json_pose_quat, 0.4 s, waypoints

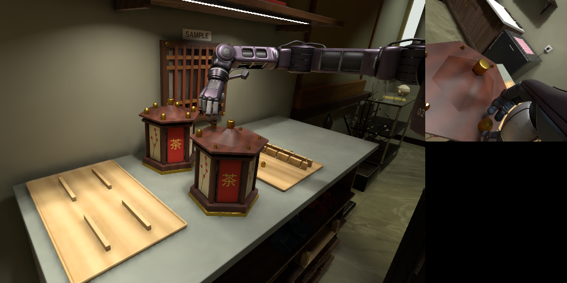R 596 -209 225, 0 0 -100, 31 95 0, 22, tips 13 22 105, 20 57 105, 5 56 105, -9 34 52, -18 33 48. Base. Camera 619 519 446, -3 -93 -37, -100 1 6
{"arm": {"position": [0.596, -0.209, 0.225], "rotation": [0.001, -0.155, -0.988, 0.001], "gripper": 0.022, "thumb": [0.013, 0.022, 0.105], "index": [0.020, 0.057, 0.105], "middle": [0.005, 0.056, 0.105], "ring": [-0.009, 0.034, 0.052], "little": [-0.018, 0.033, 0.048]}, "base": [0.000, 0.000, 0.000]}

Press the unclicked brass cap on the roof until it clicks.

{"arm": {"position": [0.596, -0.210, 0.229], "gripper": 0.016, "thumb": [0.013, 0.027, 0.105], "index": [0.020, 0.053, 0.105], "middle": [0.005, 0.053, 0.106], "ring": [-0.009, 0.034, 0.054], "little": [-0.018, 0.033, 0.049]}}
